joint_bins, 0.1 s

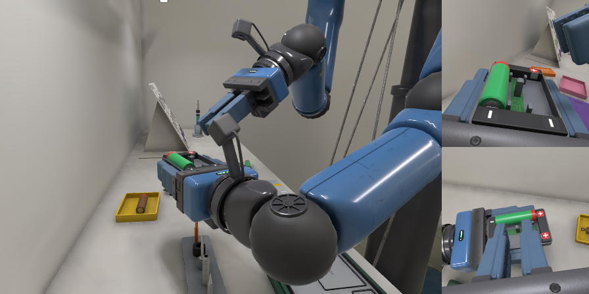R joints -45 12 105 151 71 31, 548 111 212, 80 15 -58, 20 -98 1, 17. L joints 12 22 54 90 -91 76, 586 97 143, 20 -98 0, -98 -20 0, 63. Torso joints 713. Base. Camera 680 489 277, -35 -91 -24, -93 36 3

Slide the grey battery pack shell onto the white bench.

128 128 128 128 128 128 46 128 128 128 128 128 128 141 128 128 128 128
